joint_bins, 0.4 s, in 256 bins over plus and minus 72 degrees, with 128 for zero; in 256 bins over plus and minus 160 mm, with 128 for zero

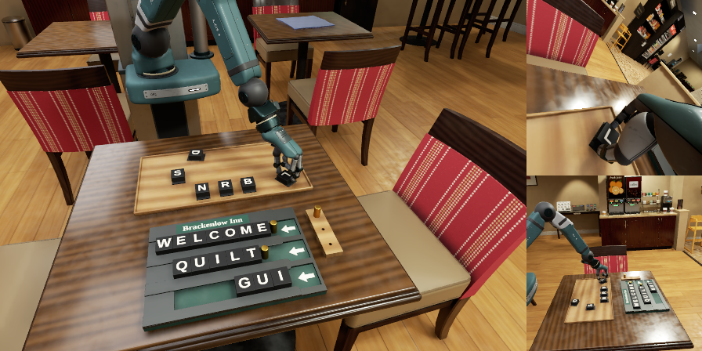R joints -29 39 111 -6 -2, 548 286 785, 1 -2 -100, 86 51 0, 22, tips 16 21 124, 15 71 125, 6 44 64. Torso joints 556. Camera 1182 -1 1328, -74 25 -62, 32 95 1

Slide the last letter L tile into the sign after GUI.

128 126 127 132 124 88 128 122 128 128 136 128 128 127 132 128
